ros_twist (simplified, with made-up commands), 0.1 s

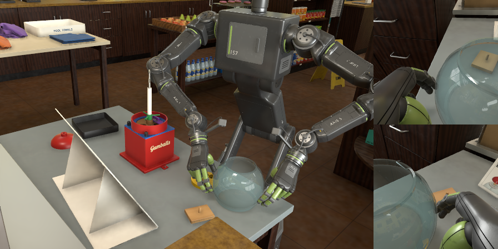R 476 130 50, -13 47 -87, 97 26 0, 69, tips 14 5 124, 23 90 125, 7 89 125, -10 40 64, -21 40 58. L 422 292 52, 19 -47 -86, -92 -39 1, 69, tips 13 -5 124, 23 -89 125, 7 -88 125, -10 -40 65, -21 -40 58. Base. Camera 1319 616 722, -73 -53 -43, -60 80 5

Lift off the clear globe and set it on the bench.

right_twist: {linear: {x: 0.005, y: 0.002, z: -0.002}, angular: {x: 0.00, y: 0.00, z: 0.00}}
right_gripper: {position: 0.067}
right_thumb: {thumb_x: 0.000, thumb_y: 0.000, thumb_z: 0.000}
right_index: {index_x: 0.000, index_y: 0.000, index_z: 0.000}
right_middle: {middle_x: 0.000, middle_y: 0.000, middle_z: 0.000}
right_ring: {ring_x: 0.000, ring_y: 0.000, ring_z: 0.000}
right_little: {little_x: 0.000, little_y: 0.000, little_z: 0.000}
left_twist: {linear: {x: -0.001, y: -0.003, z: -0.009}, angular: {x: 0.00, y: 0.00, z: 0.00}}
left_gripper: {position: 0.067}
left_thumb: {thumb_x: 0.000, thumb_y: 0.000, thumb_z: 0.000}
left_index: {index_x: 0.000, index_y: 0.000, index_z: 0.000}
left_middle: {middle_x: 0.000, middle_y: 0.000, middle_z: 0.000}
left_ring: {ring_x: 0.000, ring_y: 0.000, ring_z: 0.000}
left_little: {little_x: 0.000, little_y: 0.000, little_z: 0.000}
cmd_vel: {linear: {x: 0.000, y: 0.000}, angular: {z: 0.00}}
